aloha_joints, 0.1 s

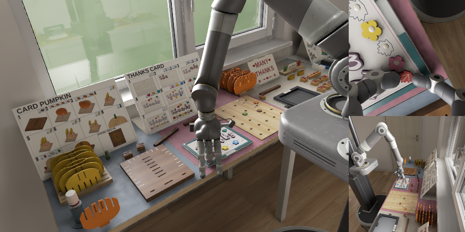R joints -19 45 11 122 -22 18 -110, 415 221 17, -6 4 -100, -86 51 7, 18, tips 0 -23 157, 30 118 163, 0 18 160, -30 114 166. Torso joints 782. Base. Camera -277 681 701, 78 -37 -51, -48 -87 -10
[-0.336, 0.786, 0.197, 2.137, -0.378, 0.317, -1.916, 0.12, 0.000, -0.023, 0.157, 0.030, 0.118, 0.163, 0.000, 0.018, 0.160, -0.030, 0.114, 0.166, 0.782, 0.000, 0.000, 0.000]

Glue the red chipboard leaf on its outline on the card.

[-0.329, 0.791, 0.203, 2.133, -0.378, 0.322, -1.923, 0.14, 0.000, -0.024, 0.158, 0.030, 0.117, 0.164, 0.000, 0.020, 0.160, -0.030, 0.113, 0.167, 0.782, 0.000, 0.000, 0.000]
